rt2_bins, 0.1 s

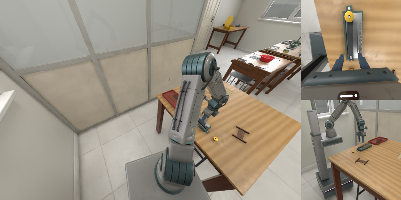R 292 -400 876, -1 1 -100, 25 -97 -1, 44. Base. Camera 1 126 1514, 67 -21 -71, -30 -96 0

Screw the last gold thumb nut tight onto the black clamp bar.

0 115 126 128 128 127 168 152 128 128 128
